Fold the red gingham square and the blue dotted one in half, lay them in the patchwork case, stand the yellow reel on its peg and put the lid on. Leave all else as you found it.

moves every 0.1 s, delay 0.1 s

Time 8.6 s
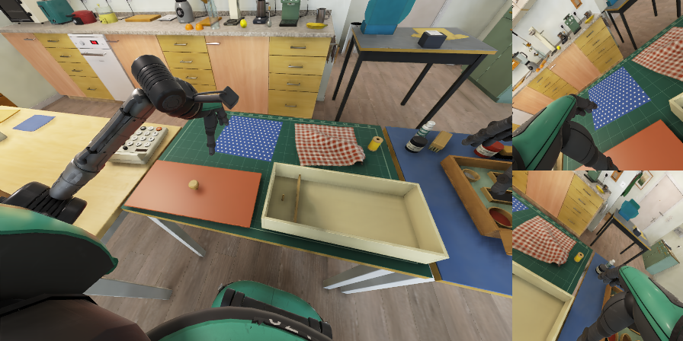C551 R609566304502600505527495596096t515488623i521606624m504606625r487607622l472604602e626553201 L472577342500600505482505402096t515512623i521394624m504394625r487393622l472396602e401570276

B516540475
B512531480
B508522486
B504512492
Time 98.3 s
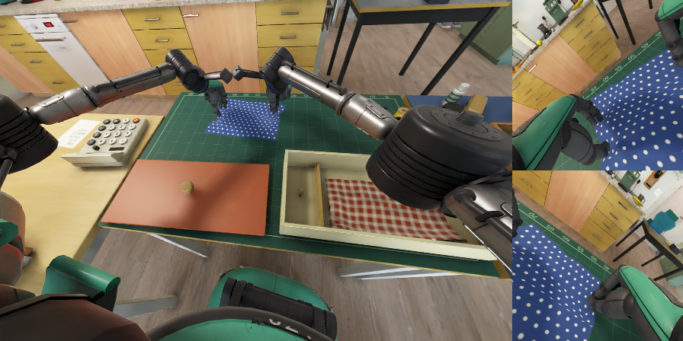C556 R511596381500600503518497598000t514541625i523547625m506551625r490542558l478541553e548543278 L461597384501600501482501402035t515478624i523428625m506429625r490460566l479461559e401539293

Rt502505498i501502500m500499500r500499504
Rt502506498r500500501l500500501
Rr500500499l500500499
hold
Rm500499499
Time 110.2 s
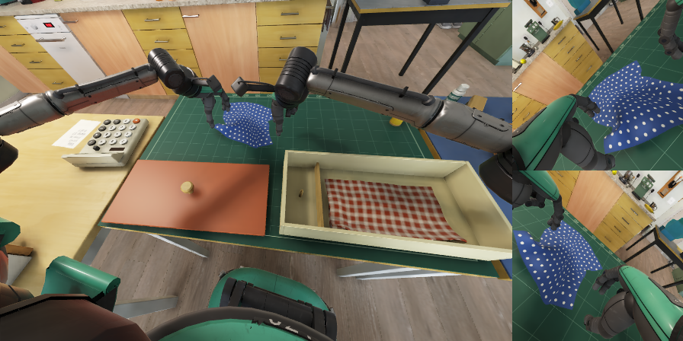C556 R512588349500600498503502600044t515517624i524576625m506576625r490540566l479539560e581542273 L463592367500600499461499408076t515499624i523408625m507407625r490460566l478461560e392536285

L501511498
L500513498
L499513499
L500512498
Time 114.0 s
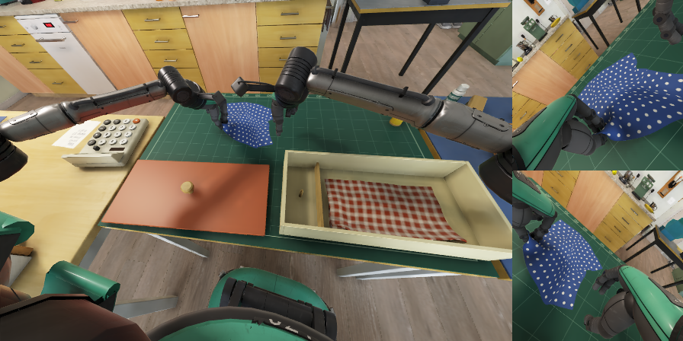C556 R512588349500600498503502600044t515517624i524576625m506576625r490540566l479539560e581542273 L464600367500600499461499408000t515464625i524449626m507449626r490460566l478461560e392539285

Lt500493499m499503498
Lt501485495i498506498m499508496r500500499l501500499
Lt502475491i496510496m498512493r500500497l501500497
Lt503469486i495514494m497515491
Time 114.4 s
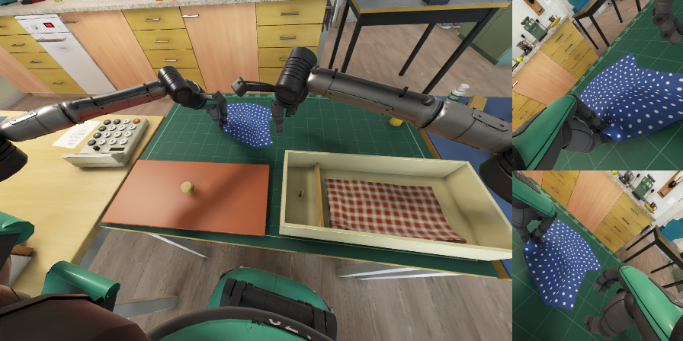C556 R512588349500600498503502600044t515517624i524576625m506576625r490540566l479539560e581542273 L464600367500600499461499408000t515463626i524451625m507450627r490460566l478461560e392539285

Lm497514492r500500497l501500497
Lt504471487r500500497
Lr500500497l501499498
Lr500500497l500500498
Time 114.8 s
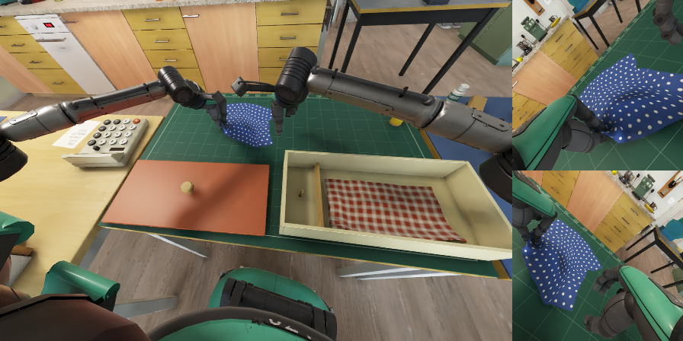C556 R512588349500600498503502600044t515517624i524576625m506576625r490540566l479539560e581542273 L464600367500600499461499408000t513461625i522451625m506454625r490460562l479461556e392539285

Lr500499497l500500498
Lr500499497l500500498
Ll500499498
L499498499r500499498
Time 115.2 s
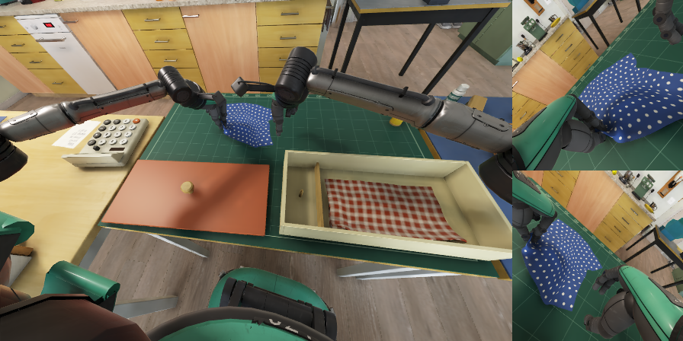C556 R512588349500600498503502600044t515517624i524576625m506576625r490540566l479539560e581542273 L464600367500600499461499408000t513461625i521451625m506454625r490460559l479460553e392539285

L499495499l500499499
L498492499r500499499l500499499
L498490499r500499499
L498488499r500499499l500499499
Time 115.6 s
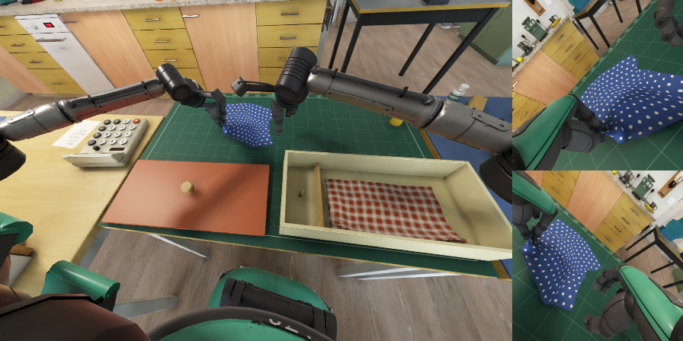C556 R512588349500600498503502600044t515517624i524576625m506576625r490540566l479539560e581542273 L463598367500600499461499408000t513461625i521451625m506454625r490459557l478459552e392538285

L498486499500501500500r499498499
L497486499
L497487499
L497487499
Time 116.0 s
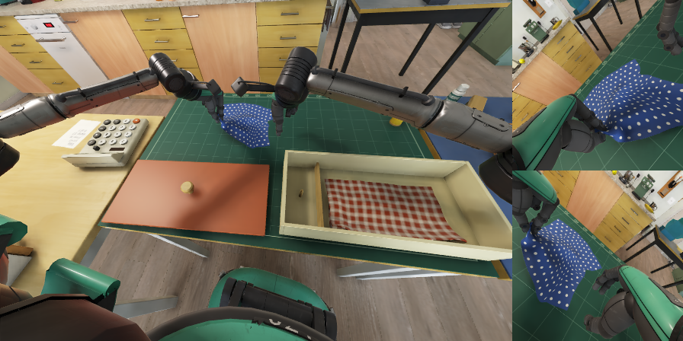C556 R512588349499600498503502600044t515517624i524576625m506576625r490540566l479539560e581542273 L462593368500600499460499408000t513461625i521451625m506454625r490457556l478458551e391537284

L497486499
L497486500
L498487500
L497487499
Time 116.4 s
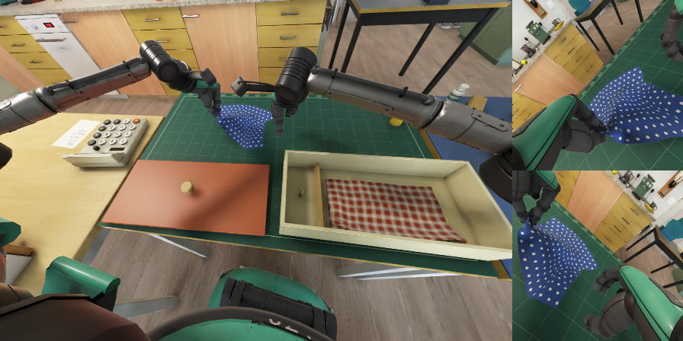C556 R512588349500600498503502600044t515517624i524576625m506576625r490540566l479539560e581542273 L461587368500600499460499408000t513461625i521451625m506454625r489457556l478458551e391536283

L497488499
R499500498 L498489499
L498491499
L498493499
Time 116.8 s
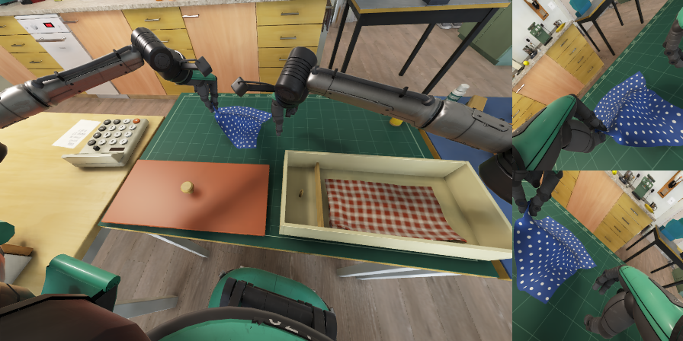C556 R512588349500600498503502600044t515517624i524576625m506576625r490540566l479539560e581542273 L461582368500600499460499408000t513461625i521451625m506454625r489457556l478458551e390535283

hold
hold
L500500499
hold
hold
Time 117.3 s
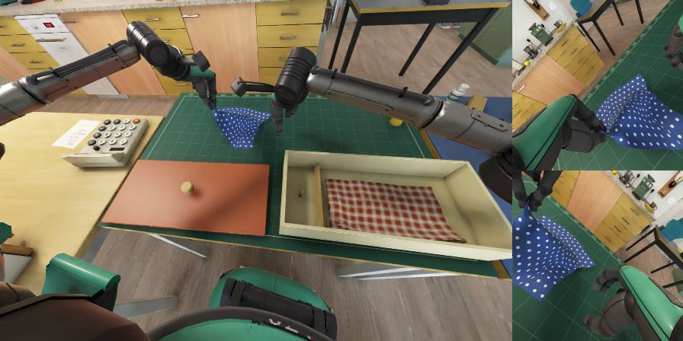C556 R512588349500600498503502600044t515517624i524576625m506576625r490540566l479539560e581542273 L460580368500600499460499408000t513461625i521451625m506454625r489457556l478458551e390534283

L500499500
L500498502
L500495505
L500493508
L500491511e512497513
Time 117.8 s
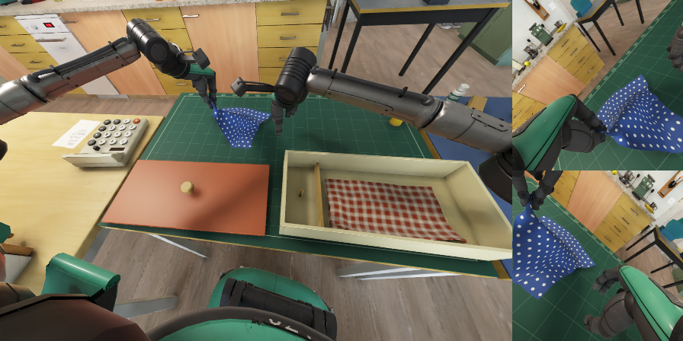C556 R512588349500600498503502600044t515517624i524576625m506576625r490540566l479539560e581542273 L460579369500600499460499408000t513461625i521451625m506454625r489457556l478458551e391534284

L500490512
L500489513
L500490513
L500489513
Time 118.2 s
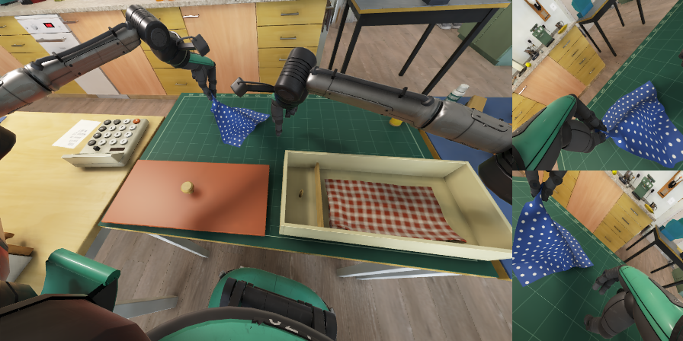C556 R512588349500600498503502600044t515517624i524576625m506576625r490540566l479539560e581542273 L460575375500600499460499408000t513461625i521451625m506454625r489457556l478458551e394533287

L500490513
L500491511
L500492509
L500494506
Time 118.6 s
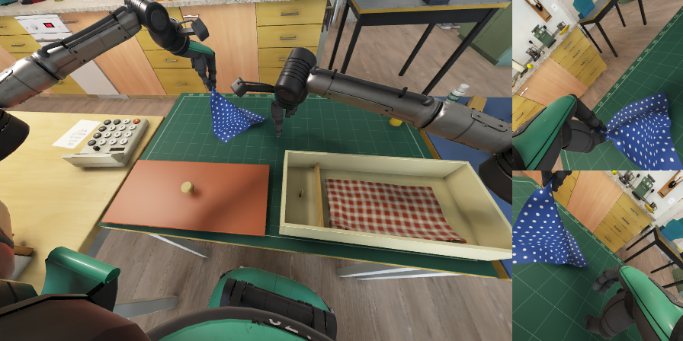C556 R512588349500600498503502600044t515517624i524576625m506576625r490540566l479539560e581542273 L460571381500600499460499408000t513461625i521451625m506454625r489457556l478458551e397532291

L500496504
hold
hold
hold
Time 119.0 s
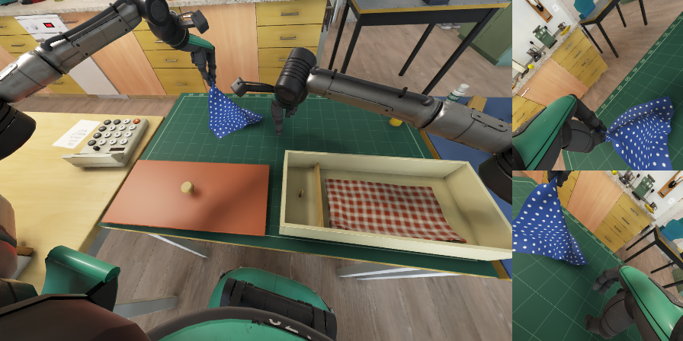C556 R512588349500600498503502600044t515517624i524576625m506576625r490540566l479539560e581542273 L460569383500600499460499408000t513461625i521451625m506454625r489457556l478458551e399532292

hold
hold
hold
hold
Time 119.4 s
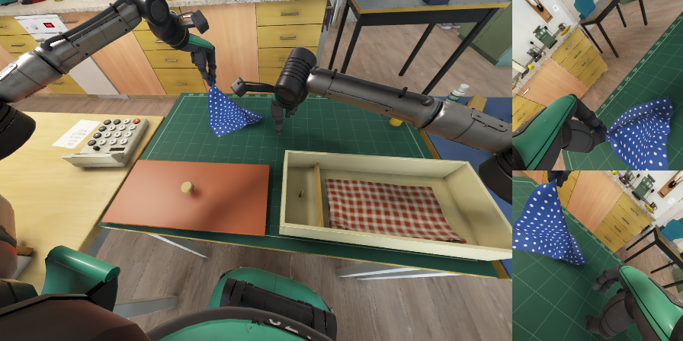C556 R512588349500600498503502600044t515517624i524576625m506576625r490540566l479539560e581542273 L460569383500600499460499408000t513461625i521451625m506454625r489457556l478458551e399532292

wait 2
R504499498500499500500t500499500i500502500m500502500 L502496497500501500500
R509498497500497500500t500493500i500508500m500508500 L504491495500503500500
R517496496501495500500 L508484491500506500500
R524495495501494500500t500494500 L511478488500509500500
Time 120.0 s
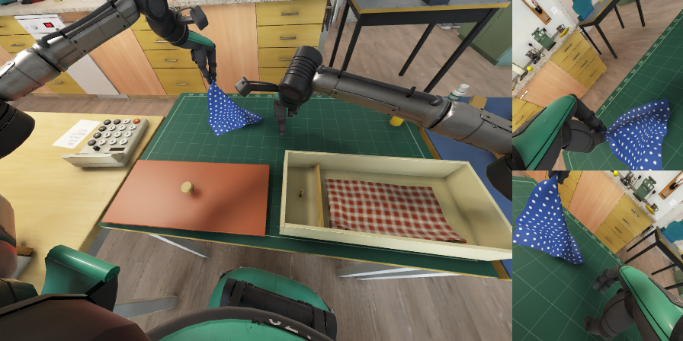C556 R515587349500600498500502600053t515513624i524581625m506581625r490540566l479539560e583542272 L461566382500600499458499409000t513461625i521451625m506454625r489457556l478458551e399531292

R530493495501493500500 L513472486501512500500
R533492494500491500500 L515469485501513500500
R532492494500491500500 L515472484500514500500
R528493495501492500500 L516477485500514499500e510492508
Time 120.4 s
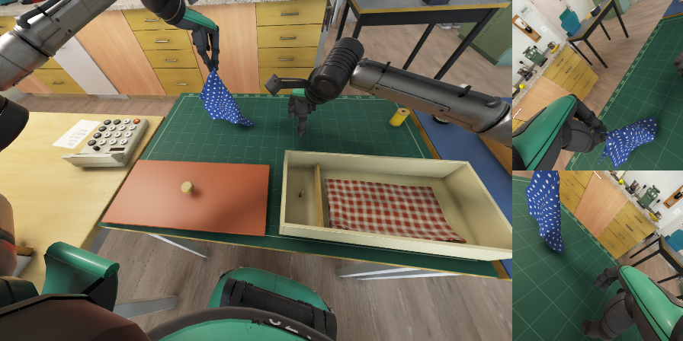C556 R527584347500600499489501599060t515509624i524584625m506584625r490540566l479539560e593541266 L467555377500600500443500418000t513461625i521451625m506454625r489457556l478458551e400529293

R523496497501493500500e514497490 L516484487500515499500
R518497498500494500500 L516490488500516499500
R515497498500494500500 L516494489500516498500
R512499498500495500500 L515498489500516498500
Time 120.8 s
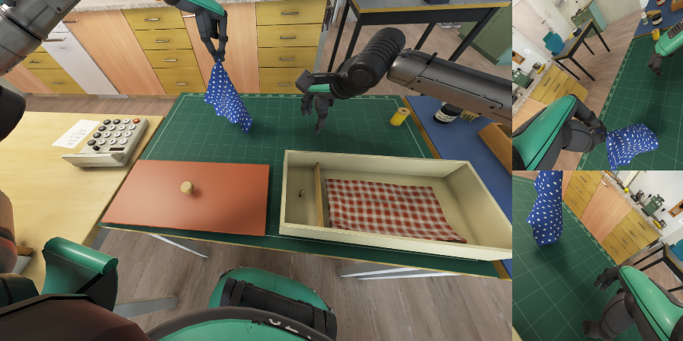C556 R536582346500600500479500598060t515509624i524584625m506584625r490540566l479539560e601540260 L474548372501600501426501433000t513461625i521451625m506453625r489457556l478458551e402526294

R511499498500495500500 L516498489501516498500
R512499499500495499500 L516499489501516498500
R512500498500495500500 L516498490500516498500
R511499498500495500500 L516499490500516498500
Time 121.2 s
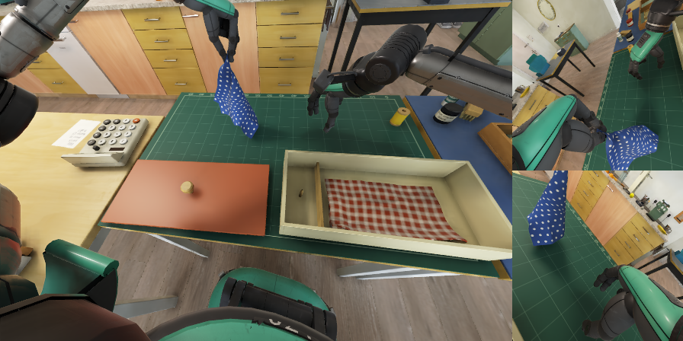C556 R541581346500600500471500596060t515509624i524584625m506584625r490540566l479539560e604540257 L481547368503600501413504451000t513461625i521452625m506453625r489457556l478458551e404527296

R511499498500495500500 L516499489500517498500
R511498499500495500500 L516499489500517498500
R512499499500495500500 L516498490501516498500
R512499499500495500500 L517498490501516499500
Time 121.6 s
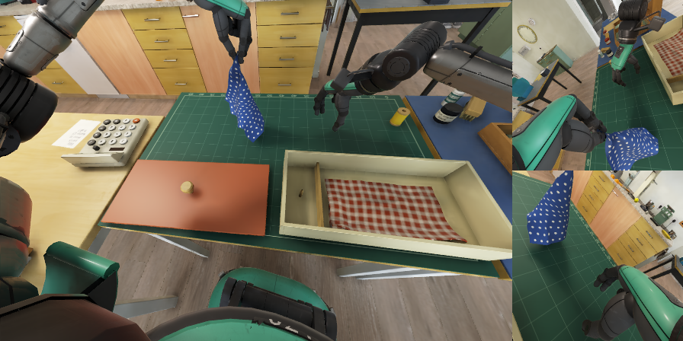C556 R546581346500600500464500593060t515509624i524584625m506584625r490540566l479539560e607540254 L488547364506600500404506474000t512461625i521452625m506453626r489457556l478458551e409528299

R512499498500495500500 L516498489500516499500
R512499498500495500500 L516498489500516498500
R511499498500494500500 L516499489500516498500
R511499498500495500500 L516499490501516498500
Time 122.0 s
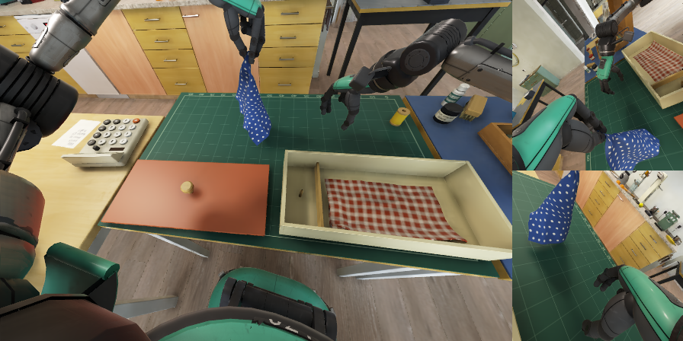C556 R551580346500600500457500590060t515509624i524584625m506584625r490540566l479539560e609540252 L495546361508600500400508497000t512461625i521453625m506453626r489457556l478458551e415529302

R510499498500496500500 L514499491501515499500e523497509
R508500499500496500500 L512498492500512499500
R506500499500497500500 L508498493500509499500
R504500498500498500500 L505499495500506499500
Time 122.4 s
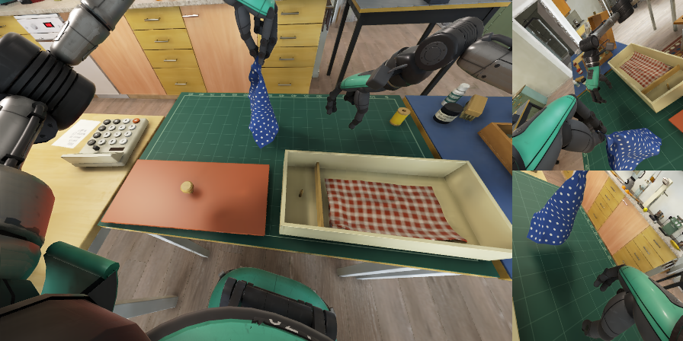C556 R555580346500600500451500587060t515509624i524584625m506584625r490540566l479539560e610540250 L501545357510600498402510517000t512460625i521453625m506454625r489457556l478458551e421528305

L502501497
hold
hold
hold
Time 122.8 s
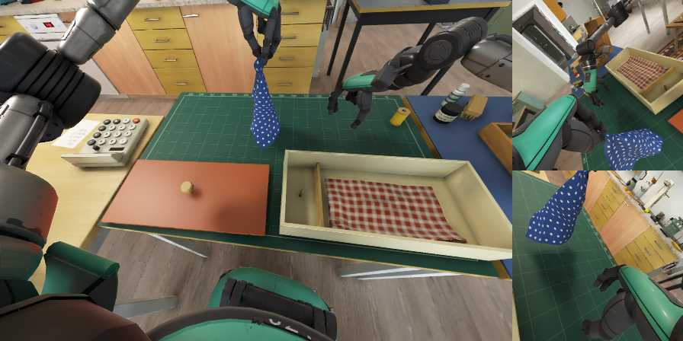C556 R556580345500600500450500587060t515509624i524584625m506584625r490540566l479539560e610540250 L502545357510599498403510521000t512460624i521453624m506454625r489457556l478458551e423528305

hold
hold
R499499499 L499500498
hold
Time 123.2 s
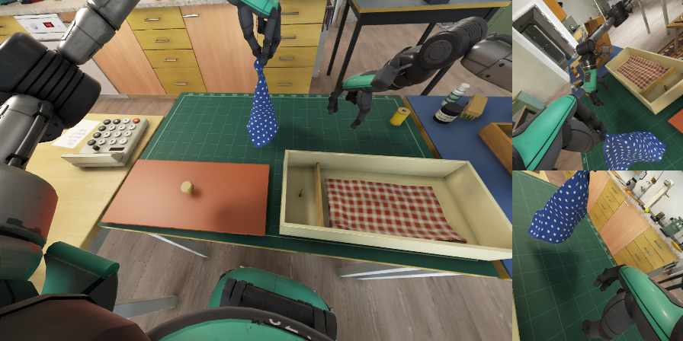C556 R556580345500600500450500587060t515509624i524584625m506584625r490540566l479539560e610540250 L502545357510599498403510521000t512460624i521453624m506454625r489457556l478458551e423529305

L499500498
hold
hold
hold
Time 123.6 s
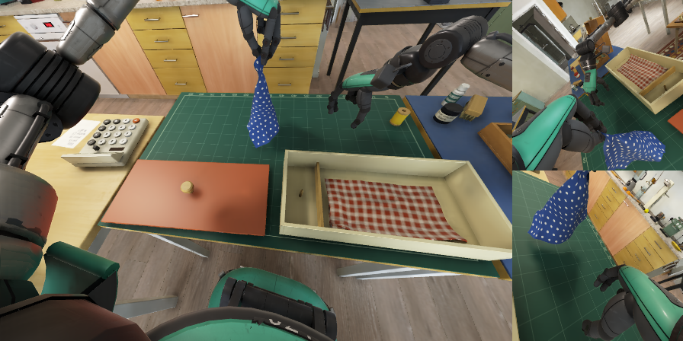C556 R556580346500600500450500587060t515509624i524584625m506584625r490540566l479539560e610540250 L502545357510599498403510521000t512460624i521453624m506454625r489457556l478458551e423529305

hold
hold
hold
hold
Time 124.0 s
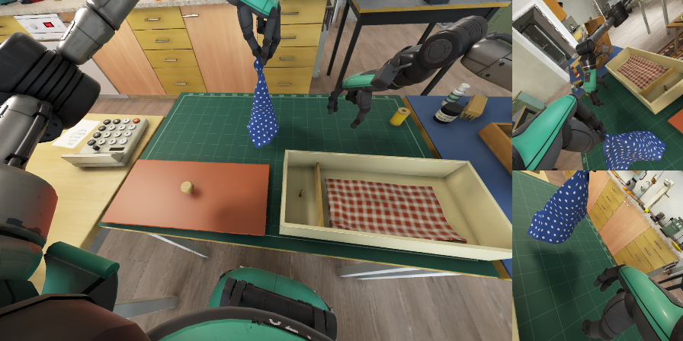C556 R556580346500600500450500587060t515509624i524584625m506584625r490540566l479539560e610540250 L502545357510599498403510521000t512460624i521453624m506454625r489457556l478458551e423529305

hold
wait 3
R499499501501499500500t500505500i500495500m500496500 L500499497501501500500
R497497504502498501500i500498500m500498500 L501498495501503500500
R493494507503496503500t500514499i499494500m500495499r500500498l500501498 L503495493500505500500
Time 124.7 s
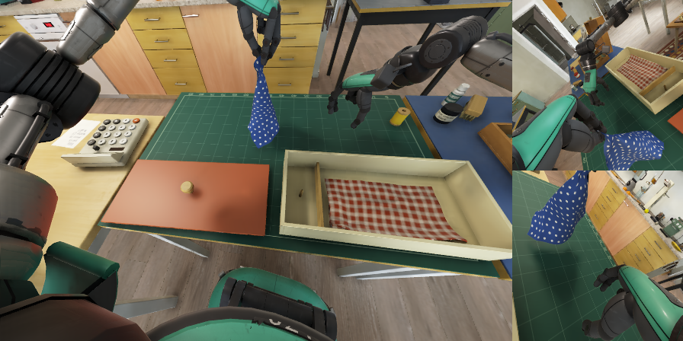C556 R556580346500600501450499587058t515510624i524583625m506583625r490540566l479539560e610540250 L502545357510600498403510521000t512460624i521453624m506453625r489457556l478458551e423528305

R490492510504493504500t500501500i500499500m500499500r499500500l500501500 L504493491500506500500
R489491514505492504500t500509500i500494500m500495500r500500499l500500499 L505492489500508500500
R488490517506491505500t500496501i500501500m500500501r500500501l500500501 L506491488500510500500
R487489517507490505500 L506490487500510500500t506473488
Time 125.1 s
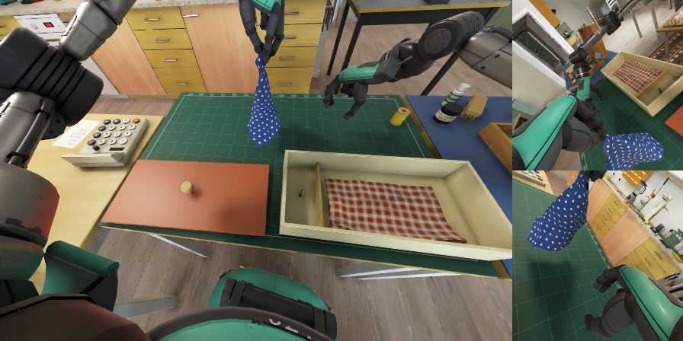C556 R552576351495600506443492582045t515518624i524578625m506579625r490540565l479540559e608541253 L504542354510600498405510529000t512460624i521453624m506453626r489457556l478458551e425527306

R487489517507490505500l500500501 L506490487500510500500
R486489517506491505500 L506490486500510500500
R486489517506491506500e480502518 L506490487500510500500
R485491516506490506500 L506491487499510500500
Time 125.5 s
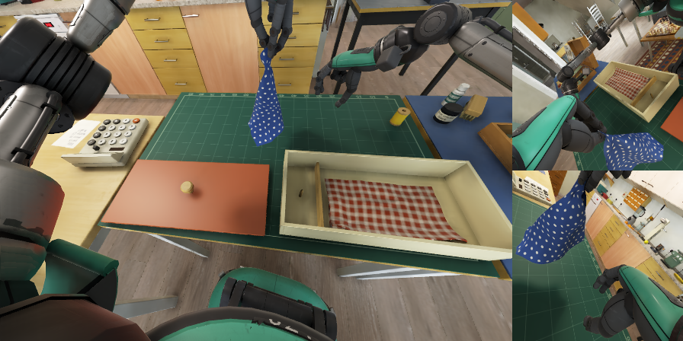C556 R546571359486598513433481572049t515515625i523579625m506579625r490540566l479539560e602543259 L506538349509600496410510543000t512460624i521454624m506453626r489457556l478458551e430526307

R485492514506490505500 L507493487499510500500
R482495510506490505500 L507494486500510500500
R480496507505490506500 L506495486500511500500
R478498505505490506500 L506495485500511500500
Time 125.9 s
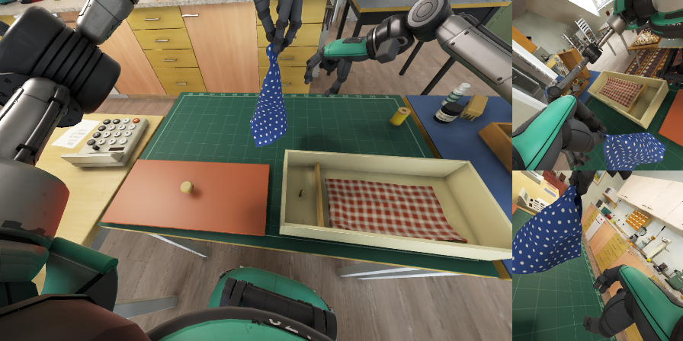C556 R539568366476595518425470559050t515515625i523579625m506579625r490540566l479539560e595544264 L509534344508600495418510556000t512460624i521454624m506453626r489457556l478458551e434524308

R477500503504490506500 L507496486500511500500
R478501502503491505500 L506498487500509500500e515495501
R481500501503492504500 L505499489500508500500
R486500500502494503500 L503499492500506500500
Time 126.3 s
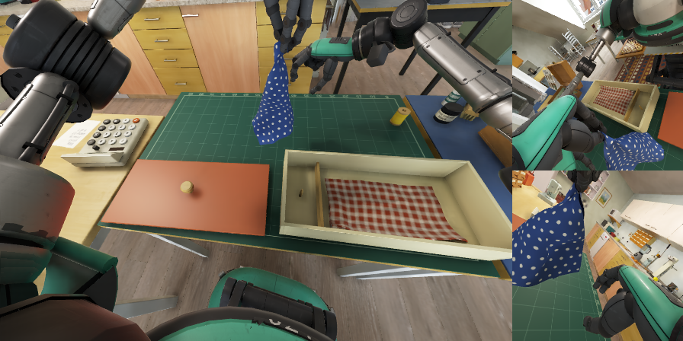C556 R530567368465592519420460546050t515515625i523579625m506579625r490540566l479539560e587546269 L512533339507600493427510568000t512460624i521454624m506453626r489457556l478458551e439523308

R491500499502496502500 L502499494500504500500
hold
L500500497
R500500497
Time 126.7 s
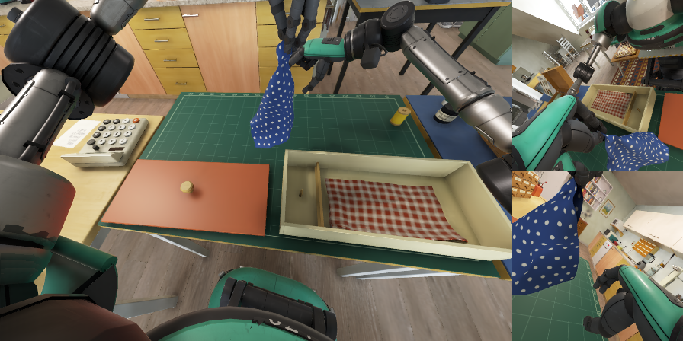C556 R525567369461590519419457539050t515515625i523579625m506579625r490540566l479539560e582547271 L513532337507600493432510572000t512460624i521454624m506453626r489457556l478458551e441522308

hold
hold
hold
hold
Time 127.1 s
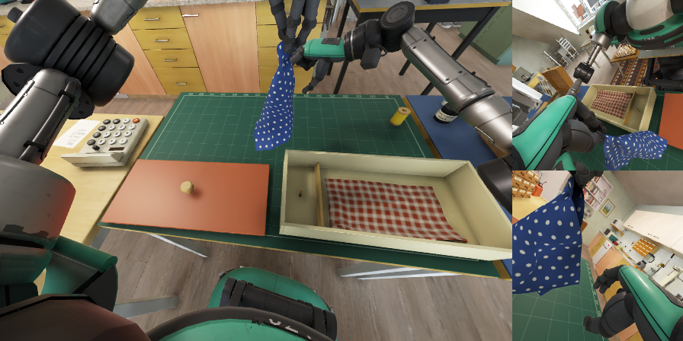C556 R525567369461590519419457539050t515515625i523579625m506579625r490540566l479539560e583547271 L514532337507600493431510572000t512460624i521454624m506453626r489457556l478458551e441522308

hold
hold
hold
hold
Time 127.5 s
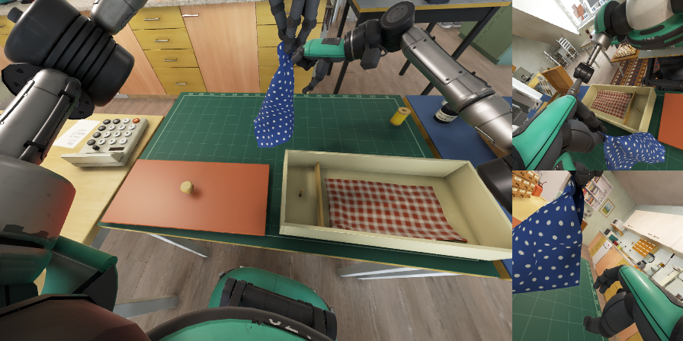C556 R526567369461590519419457539050t515515625i523579625m506579625r490540566l479539560e583547271 L513532337507600493431510572000t512460624i521454624m506453626r489457556l478458551e441522308

hold
hold
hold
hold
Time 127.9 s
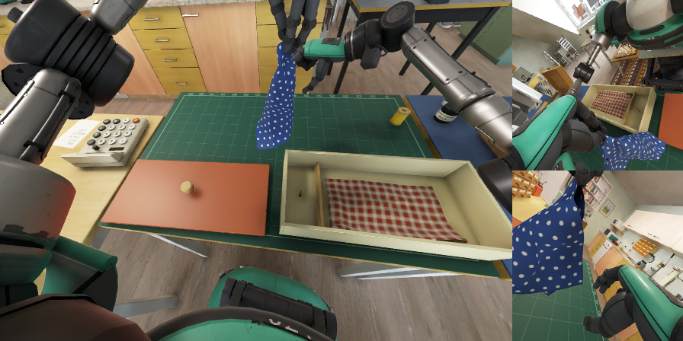C556 R526567369461590519419457539050t515515625i523579625m506579625r490540566l479539560e583547271 L513532337507600493431510572000t512460624i521454624m506453626r489457556l478458551e441522308

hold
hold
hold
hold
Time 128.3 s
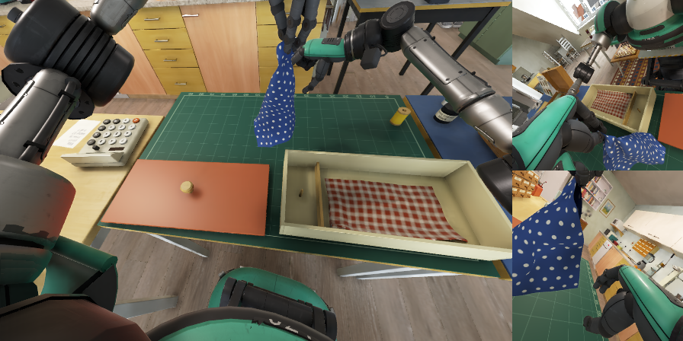C556 R526567369461590519419457539050t515515625i523579625m506579625r490540566l479539560e583547271 L513532337507600493431510572000t512460624i521454624m506453626r489457556l478458551e441522308

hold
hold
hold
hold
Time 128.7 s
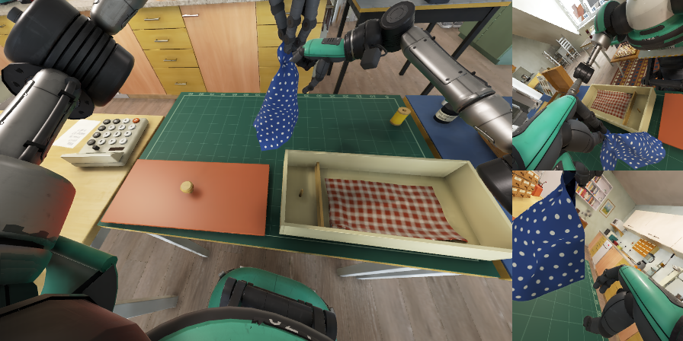C556 R526567369461590519419457539050t515515625i523579625m506579625r490540566l479539560e583547271 L513532337507600493431510572000t512460624i521454624m506453626r489457556l478458551e441522308

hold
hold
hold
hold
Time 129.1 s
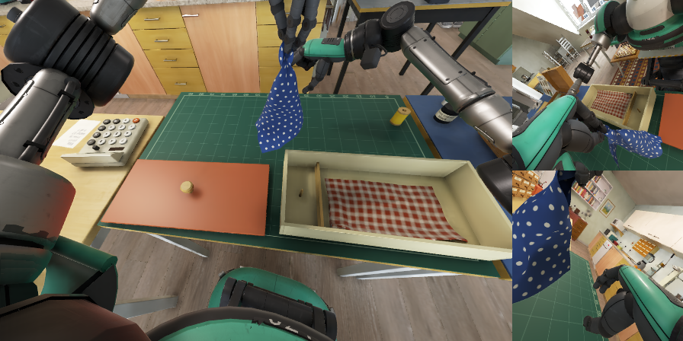C556 R526567369461590519419457539050t515515625i523579625m506579625r490540566l479539560e583547271 L513532337507600493431510572000t512460624i521453624m506453626r489457556l478458551e441522308

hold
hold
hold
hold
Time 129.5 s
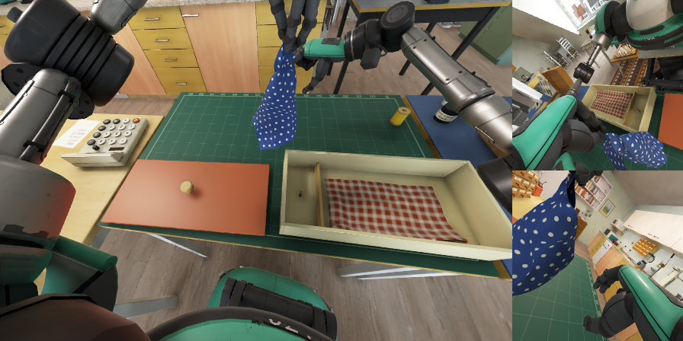C556 R526567369461590519419457539050t515515625i523579625m506579625r490540566l479539560e583547271 L513532337507600493431510572000t512459624i521453625m506453626r489457556l478458551e441522308

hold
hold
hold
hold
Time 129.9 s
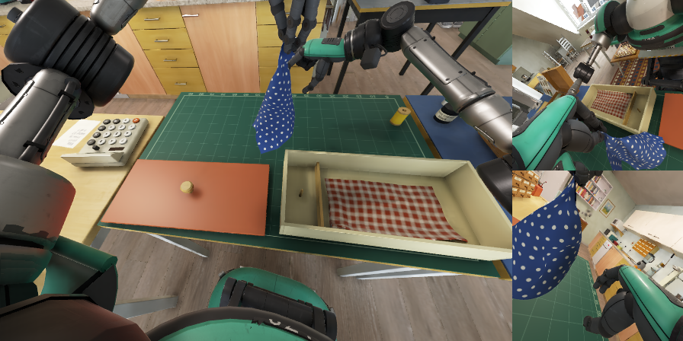C556 R526567369461590519419457539050t515515625i523579625m506579625r490540566l479539560e583547271 L513532337507600493431510572000t512459624i521454624m506453626r489457556l478458551e441522308

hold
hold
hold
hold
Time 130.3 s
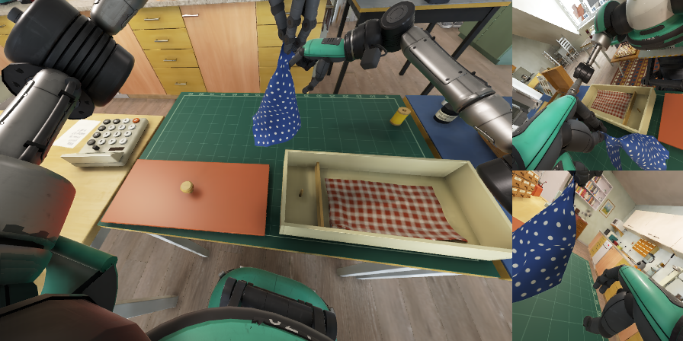C556 R526567369461590519419457539050t515515625i523579625m506579625r490540566l479539560e583547271 L513532337507600493431510572000t512459624i521454624m506453626r489457556l478458551e441522308

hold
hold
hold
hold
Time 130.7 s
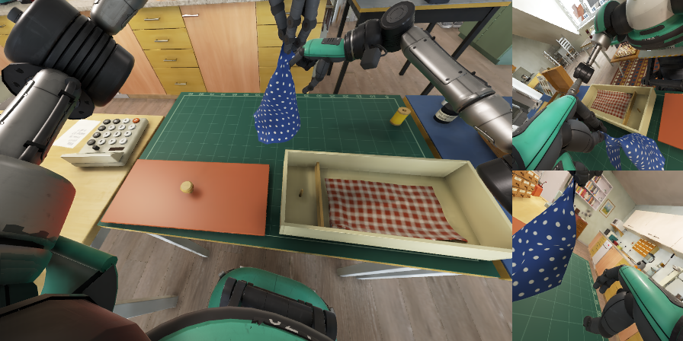C556 R526567369461590519419457539050t515515625i523579625m506579625r490540566l479539560e583547271 L513532337507600493431510572000t512459624i521454624m506453626r489457556l478458551e441522308

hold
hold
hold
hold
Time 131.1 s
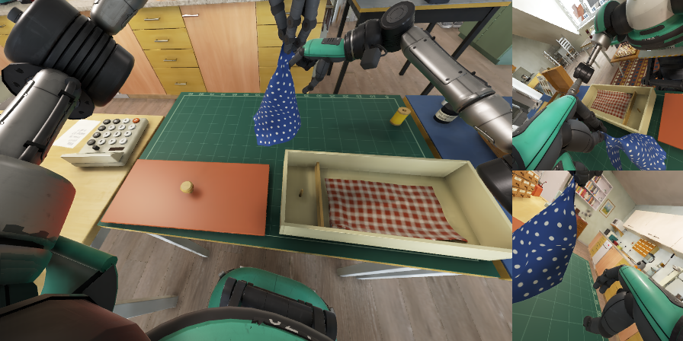C556 R526567369461590519419457539050t515515625i523579625m506579625r490540566l479539560e583547271 L513532337507600493431510572000t512459624i521454624m506453626r489457556l478458551e441522308

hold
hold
R499500495499500500500t500503500i500498500m500498500
R497500492498499500500t500504499i500499500m500499500
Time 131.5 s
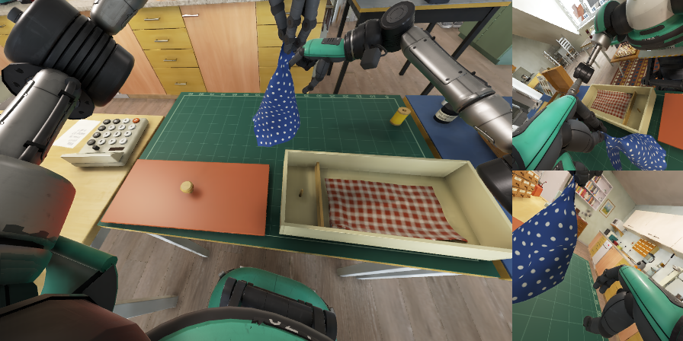C556 R526567369461590519419457539050t515515625i523579625m506579625r490540566l479539560e583547271 L513532337507600493431510572000t512459624i521454624m506453626r489457556l478458551e441522308

R496500488496498500500t500512498i500495500m500495499r500500498l500500498
R494500484494498500500t500501500i501500500m500499500r500500501l501500500
R493500481493498500500t500508499i500495499m500495499r500500499l500500499
R492500478492497500500t500496500i500499500m501500500r500500501l500500501
